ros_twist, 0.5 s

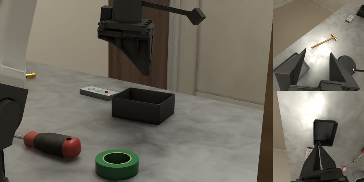R 446 -227 88, 1 8 -100, -83 -55 -5, 4. L 369 315 118, 58 -50 -65, -72 -68 -12, 75. Camera -179 -813 291, 69 67 -28, 70 -71 2

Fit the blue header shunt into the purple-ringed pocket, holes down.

right_twist: {linear: {x: -0.009, y: 0.217, z: -0.028}, angular: {x: -0.11, y: 0.00, z: 0.43}}
right_gripper: {position: 0.003}
left_twist: {linear: {x: 0.000, y: 0.000, z: 0.000}, angular: {x: 0.00, y: 0.00, z: 0.00}}
left_gripper: {position: 0.075}
